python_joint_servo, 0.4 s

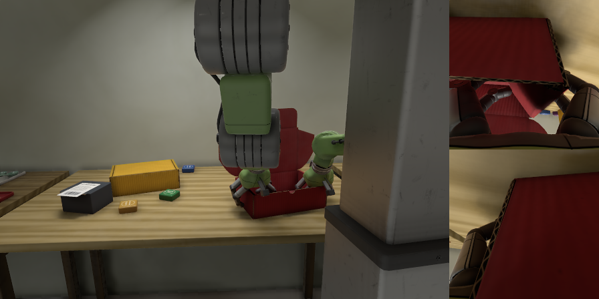R joints -19 -39 65 52 -3 -61 -49, 483 -127 11, 51 -10 -86, -1 99 -12, 6, tips 18 -9 131, 18 12 127, -18 14 130, -18 -8 130. L joints -19 -43 61 66 9 -68 -43, 456 104 32, 47 -1 -88, -8 99 -6, 61, tips 18 38 138, 18 -40 139, -18 -28 131, -18 39 139. Torso joints 764. Base. Camera -373 316 402, 96 -15 -23, -16 -99 -3
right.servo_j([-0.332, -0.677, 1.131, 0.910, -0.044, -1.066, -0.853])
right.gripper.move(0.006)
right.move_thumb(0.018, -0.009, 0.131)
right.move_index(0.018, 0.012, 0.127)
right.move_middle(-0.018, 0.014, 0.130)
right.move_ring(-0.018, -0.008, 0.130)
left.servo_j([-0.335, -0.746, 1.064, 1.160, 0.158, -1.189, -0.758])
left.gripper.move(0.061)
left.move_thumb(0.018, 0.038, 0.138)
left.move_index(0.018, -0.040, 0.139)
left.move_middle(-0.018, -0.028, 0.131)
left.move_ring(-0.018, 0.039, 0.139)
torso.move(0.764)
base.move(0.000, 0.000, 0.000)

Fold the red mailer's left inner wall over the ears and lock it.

right.servo_j([-0.331, -0.672, 1.119, 0.904, -0.055, -1.053, -0.852])
right.gripper.move(0.000)
right.move_thumb(0.018, -0.005, 0.129)
right.move_index(0.018, 0.009, 0.127)
right.move_middle(-0.018, 0.009, 0.128)
right.move_ring(-0.018, 0.000, 0.126)
left.servo_j([-0.358, -0.720, 1.049, 1.131, 0.094, -1.201, -0.695])
left.gripper.move(0.059)
left.move_thumb(0.018, 0.038, 0.139)
left.move_index(0.018, -0.038, 0.139)
left.move_middle(-0.018, -0.020, 0.130)
left.move_ring(-0.018, 0.038, 0.139)
